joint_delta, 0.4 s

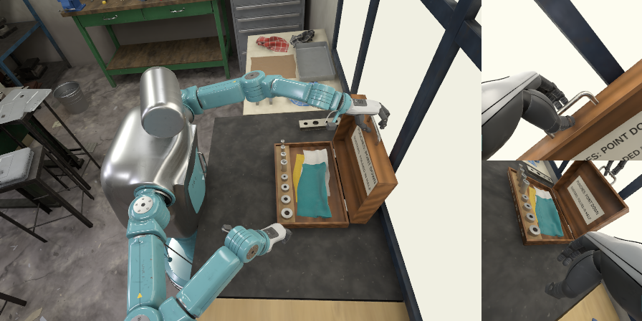R joints 101 81 -84 130 -93 58 -168, 441 -264 153, 0 0 -100, 77 64 0, 49, tips 15 15 125, 21 78 126, 4 79 126. L joints 111 8 -80 52 43 -60 53, 782 69 318, 45 0 -89, -89 -1 -45, 24, tips 15 -27 124, 21 -66 125, 4 -66 125. Torso joints 224. Base. Camera 461 -613 1005, -13 63 -77, 99 5 -12

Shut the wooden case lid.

R500500500500500500500499t500500500i500500500m500500500 L496501500499497504501499t500498500i500501500m500501500 B500500500
